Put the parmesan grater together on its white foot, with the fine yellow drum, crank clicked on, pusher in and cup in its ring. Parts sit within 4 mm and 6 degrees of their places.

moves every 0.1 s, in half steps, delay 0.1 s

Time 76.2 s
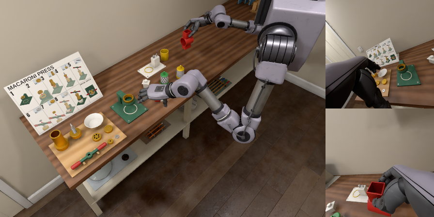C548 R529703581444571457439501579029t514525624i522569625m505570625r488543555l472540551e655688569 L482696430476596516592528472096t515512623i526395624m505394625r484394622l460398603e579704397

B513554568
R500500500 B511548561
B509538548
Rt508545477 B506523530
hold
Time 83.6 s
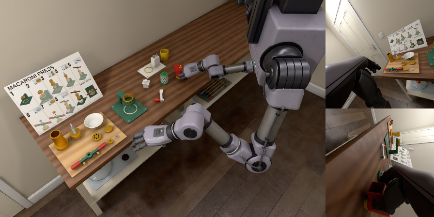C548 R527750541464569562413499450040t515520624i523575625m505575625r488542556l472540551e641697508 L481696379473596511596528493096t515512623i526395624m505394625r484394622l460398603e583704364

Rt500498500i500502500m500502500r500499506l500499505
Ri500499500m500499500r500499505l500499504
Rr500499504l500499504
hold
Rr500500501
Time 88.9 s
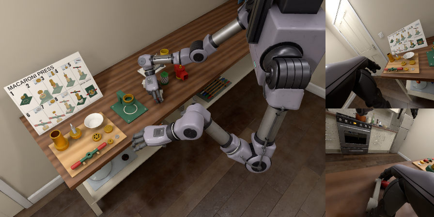C548 R488757504532595500495502400088t515497624i525598624m505601624r489540566l473538560e541683508 L481696379473596511596528493096t515512623i526395624m505394625r484394622l460398603e583704365

Rt501542498i499480502m500482501r500500497l500500497
Rt503558490i498473500m500475499
Rm500474498r500500497l500500498
Rm500473498r500500497l500500498
Rt506554490i498472500l500500498
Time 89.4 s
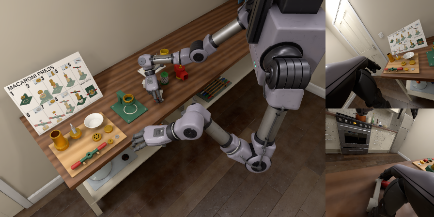C548 R488757504532595500494502400085t513499625i525597625m505600625r489540562l473538556e541683508 L481696379473596511596528493096t515512623i526395624m505394625r484394622l460398603e583704365

Rr500500497l500500498
hold
R500496500t507554491i498473501r500501497l500501498
R500472500502502499500
R501446502503504501500
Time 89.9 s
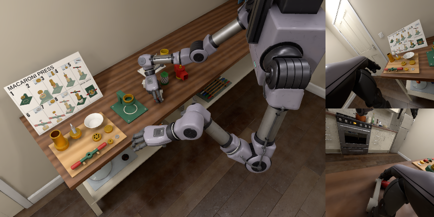C548 R488756504532595500494502400085t514499624i525597625m505600625r488541558l473538553e541683508 L481696379473596511596528493096t515512623i526395624m505394625r484394622l460398603e583704365

R506436511510512503500r500501499l500501498
R513438519518520504500
R516446522525526506500
R516454522526528508500
R516462522526528508500
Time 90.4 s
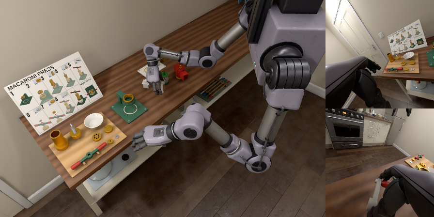C548 R490741508529595509479515403085t515499625i525597625m505600625r488542556l472539551e553692508 L481696379473596511596528493096t515512623i526395624m505394625r484394622l460398603e583704364

R514466523525528506500
R514468523526528508500
R514472523526528508500
R515474525526528508500
R514476523526528508500
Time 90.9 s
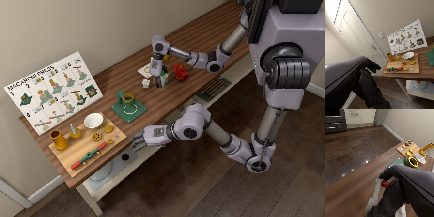C548 R494733515526594524454534418085t515499625i525597625m505600625r488542556l472539551e563698505 L481696379473596511596528493096t515512623i526395624m505394625r484394622l460398603e583704364

R512476523526528508500
R514478523526526508500
R512480523526528508500
R514482523525528506500
R512482523528528507500
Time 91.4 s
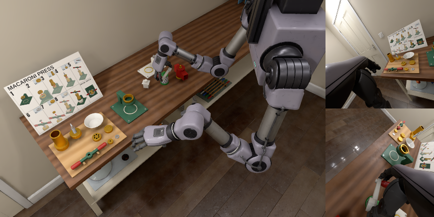C548 R497727521527588538433546442085t515499625i525597625m505600625r488542556l472539551e568701499 L481696379473596511596528493096t515512623i526395624m505394625r484394622l460398603e583704365

R512484523528526507500
R512486523526528508500
R513486525526528508500
R512488523526526508500
R512490523526526508500
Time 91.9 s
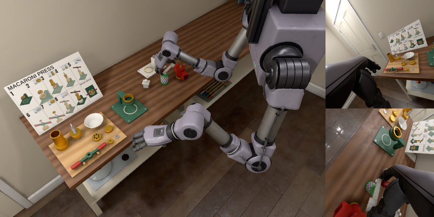C548 R501722528533580550419551472085t515499625i525597625m505600625r488542556l472539551e572702492 L481696379473596511596528493096t515512623i526395624m505394625r484394622l460398603e583704365

R512492523526528508500
R513492525528528507500
R512494523528528507500
R512496523528528507500
R513498525526528508500
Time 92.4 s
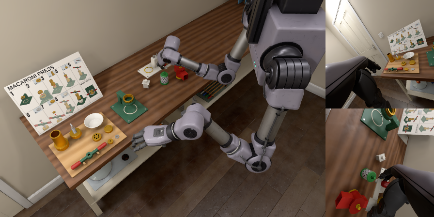C548 R505720535541569559412548505085t515499625i525597625m505600625r488542556l472539551e575702486 L481696379473596511596528493096t515512623i526395624m505394625r484394622l460398603e583704365

R511498526526526508500
R511498526526526508500
R511500526526528508500
R514502527527528510500
R512504528529528509500
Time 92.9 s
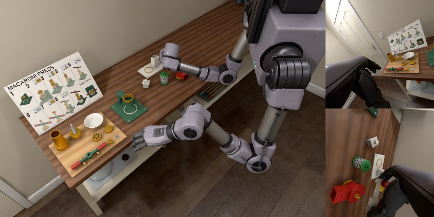C548 R508719541552559562414537537085t515499625i525597625m505600625r488542556l472539551e577703486 L481696379473596511596528493096t515512623i526395624m505394625r484394622l460398603e583704365

R513506525528528507500
R511506526526528508500
R512508528526528508500
R512510528526528508500
R512512528526528508500
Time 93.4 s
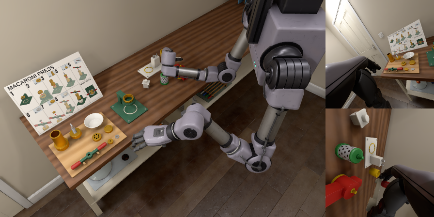C548 R512720548563548560425519564085t515499625i525597625m505600625r488542556l472539551e577703490 L481696379473596511596528493096t515512623i526395624m505394625r484394622l460398603e583704364

R512512528526528508500i498471500r500501499l500501500
R512516528526528508500
R511520526526526508500
R510526524522524507500
R509530520519520506500
